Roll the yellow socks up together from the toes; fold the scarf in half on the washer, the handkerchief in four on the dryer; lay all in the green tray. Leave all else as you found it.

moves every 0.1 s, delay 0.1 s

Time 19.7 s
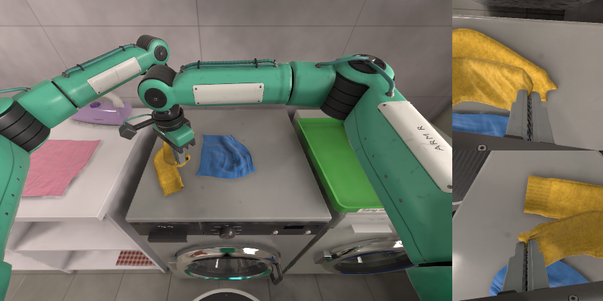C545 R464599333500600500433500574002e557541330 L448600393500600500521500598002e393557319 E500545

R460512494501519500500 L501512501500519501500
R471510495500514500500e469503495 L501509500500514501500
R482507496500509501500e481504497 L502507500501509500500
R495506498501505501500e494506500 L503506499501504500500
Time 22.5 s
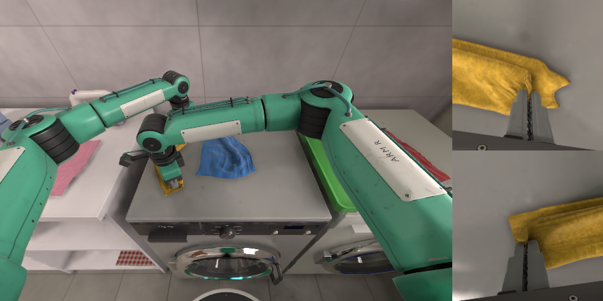C545 R461625330500600500452500588014e552554331 L459625395499600498544502590017e403569323 E500545

R504503493500500500515 L507502510497502502537
R505500491 L508502512498501501500
R505494491 L507503511498500501500
R504484490 L505505507
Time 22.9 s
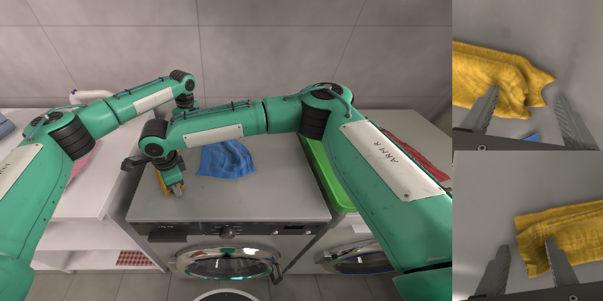C545 R462626328500600500452500588040e554553331 L461627400497600494546506589065e412569326 E500545

R505475491e507486500 L503507502500500501478
R509469492500497500500e509480499 L499504495499500501500
R513468495500493500497 L496504491496500502460
R522474498500486500500 L494503487495500502478
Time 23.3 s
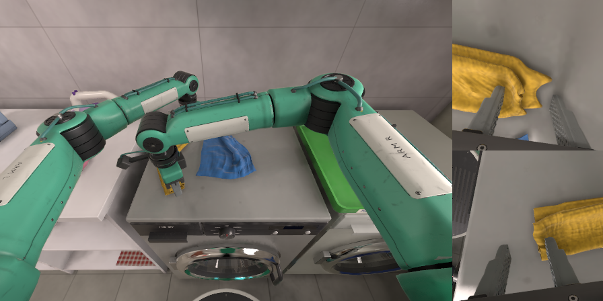C545 R465615325500600501449499586040e558545331 L462628401496600493546508588034e414569327 E500545

R530482500500479500500 L494503487497500502476
R535488502499475500500 L494502487
R538491503499473499496 L494501488500500500500
R539492503500473499500 L496499492506500497500
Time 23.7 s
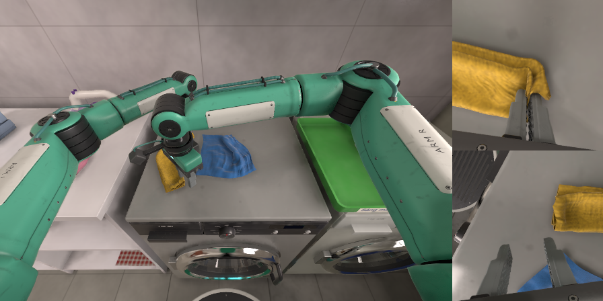C545 R478607325499600500424499565033e573544330 L459628396494599489546513588004e409569326 E500545

R538493503500473500500e538500495 L498496496512500493500
R538493502500472500500e538499493 L498491495514500492500
R538493502500472499497 L498487494514499493500
R538494503500473499500 L496484493517499491500
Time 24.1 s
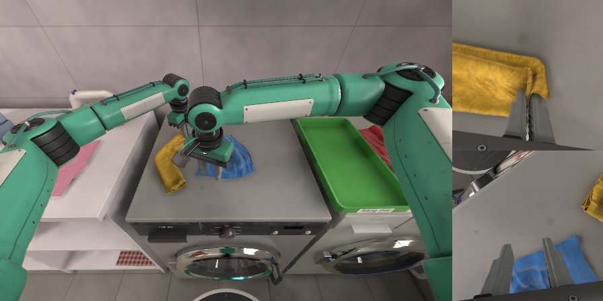C545 R495605327499600500404499527030e591544327 L458626394503600506546493589004e395570319 E500545

R539495503500473499500 L495481491521500488500e455502473
R538495502500472499500 L493483487523500487500
R538495502500472499500 L491488484524500488500
R538496503500472499500 L489497481523500488500
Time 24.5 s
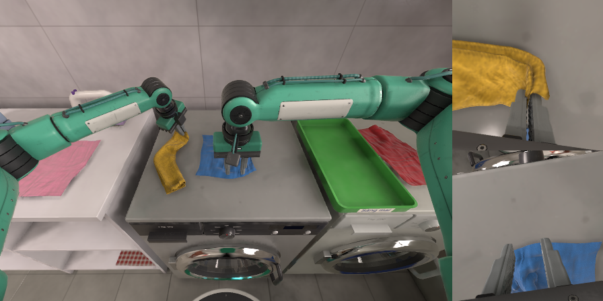C545 R512603329500600501401500485030e607545321 L456619389519591538541458581004e374573305 E500545

R538497504500473500500e534503482 L488505479520500489500
R538497503500473500500e534502480 L490509481514500492500
R538497502500472499500 L493509485506500497516
R539497503500472499500 L495504489496500502500
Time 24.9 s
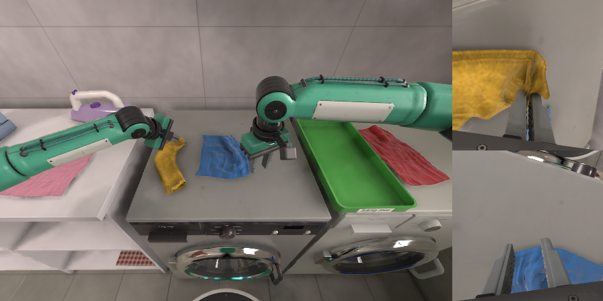C545 R529602331499600501416500445030e623547313 L451621381530575559534434567004e362578291 E500545

R539498504500472499500 L496496492489500506526
R539499503500472499500 L498494492488501507500
R539499503500473500500 L497496492488501506506
R537499502500473500500 L496494492485500508500
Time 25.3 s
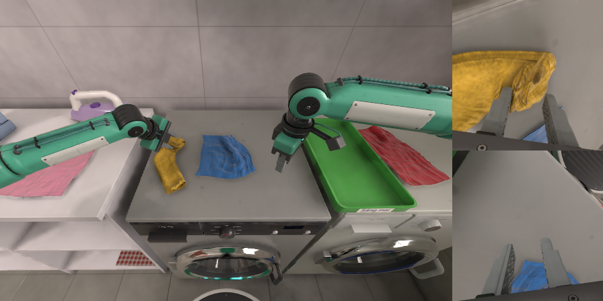C545 R546601332500600500447500415030e636550301 L449621377524585547539447575042e364574294 E500545

R537499502500472499500e524503474 L497489492481500511505
R536500503500473499500e520503476 L500485497478500512500
R533500503500476500500e518504477 L505482504478500512500
R525501502500482500500 L512483515480500510500
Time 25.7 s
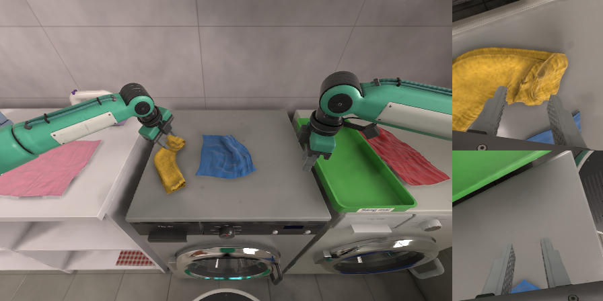C545 R562601334499600500485500401030e646551290 L448616376510597520545478587047e375567307 E500545

R517500501500488499500 L516487522483500509500
R508499500500494499500 L515492520488500506500
L511496514494500504503
L504498506498500502500
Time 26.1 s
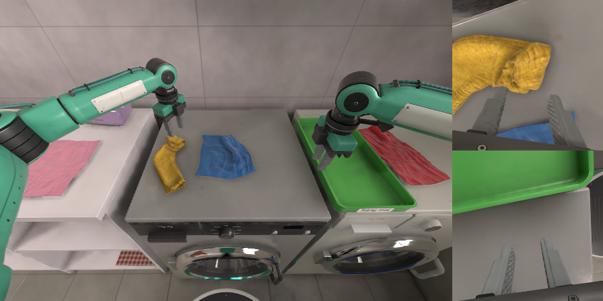C545 R568601335500600500501500400030e648552286 L454611384499600497546503589047e393562319 E500545

hold
L499499499
hold
hold
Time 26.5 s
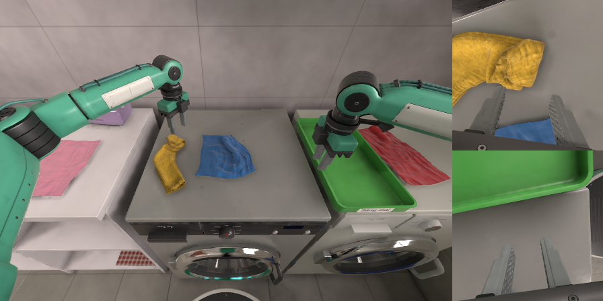C545 R568601335500600500501500400030e648552286 L455611386498600496546505589050e394562320 E500545

hold
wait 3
R498499499 L498500499
hold
R498499499
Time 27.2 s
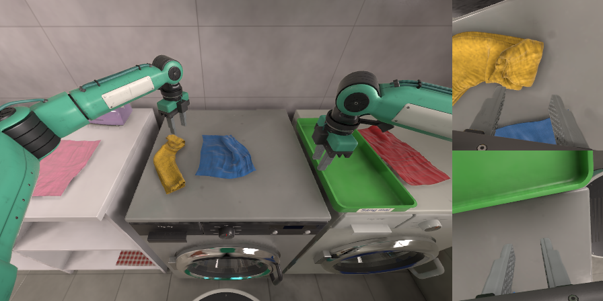C545 R568601335500600500501500400030e648552287 L455611386498600496546505589050e394562320 E500545

L499499499
hold
hold
L499506500498500501503e506499503
L499514502497500501500
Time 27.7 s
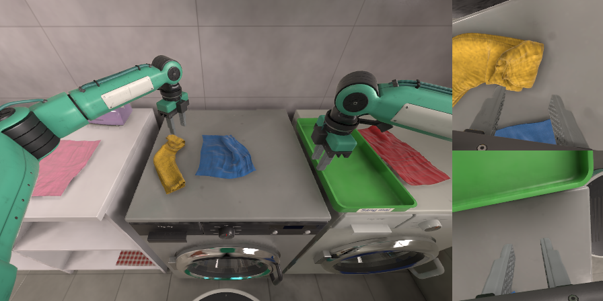C545 R568601335500600500501500400030e648552287 L455611386497600496546505589050e394562320 E500545

L500521502497500502500
L500526501497500502500
L499526500498500501500
L498522499
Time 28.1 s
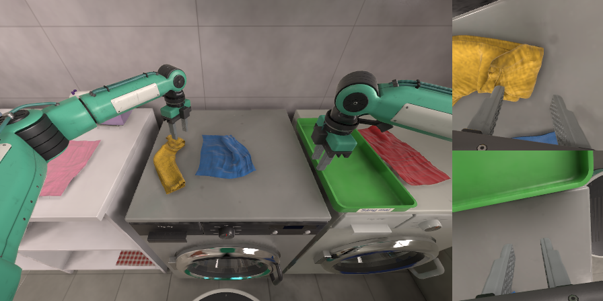C545 R568601335500600500501500400030e648552287 L455622387495599490546511588053e397567321 E500545

L499516498
L499511497500500500482
L497506494498500501500
L495503491495500503465
